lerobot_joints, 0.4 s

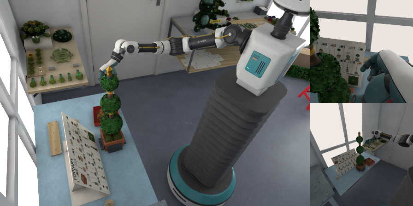R joints 21 54 72 72 -57 20, 531 -543 382, 24 52 -82, 89 -45 -3, 35, tips 15 13 124, 15 81 126, 6 44 74, -10 40 66, -21 39 60. Torso joints 455. Base. Camera 1036 241 1197, -53 -46 -71, -73 68 11
{"j1.pos": 21.5, "j2.pos": 53.9, "j3.pos": 72.2, "j4.pos": 72.1, "j5.pos": -57.5, "j6.pos": 20.1, "grip.pos": 36, "thumb_x.pos": 15.0, "thumb_y.pos": 12.6, "thumb_z.pos": 124.4, "index_x.pos": 15.0, "index_y.pos": 81.1, "index_z.pos": 125.7, "middle_x.pos": 6.1, "middle_y.pos": 43.5, "middle_z.pos": 74.3, "ring_x.pos": -9.6, "ring_y.pos": 40.0, "ring_z.pos": 66.0, "little_x.pos": -21.3, "little_y.pos": 38.9, "little_z.pos": 59.9, "t1.pos": 455.0, "forward.pos": 0.0, "left.pos": 0.0, "turn_left.pos": 0.0}

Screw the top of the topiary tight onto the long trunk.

{"j1.pos": 24.6, "j2.pos": 45.0, "j3.pos": 52.8, "j4.pos": 90.6, "j5.pos": -48.8, "j6.pos": -0.2, "grip.pos": 37, "thumb_x.pos": 15.0, "thumb_y.pos": 12.7, "thumb_z.pos": 124.4, "index_x.pos": 15.0, "index_y.pos": 81.3, "index_z.pos": 125.7, "middle_x.pos": 6.1, "middle_y.pos": 43.8, "middle_z.pos": 74.5, "ring_x.pos": -10.1, "ring_y.pos": 40.0, "ring_z.pos": 65.8, "little_x.pos": -21.2, "little_y.pos": 38.9, "little_z.pos": 60.1, "t1.pos": 455.0, "forward.pos": 0.0, "left.pos": -0.1, "turn_left.pos": 0.0}
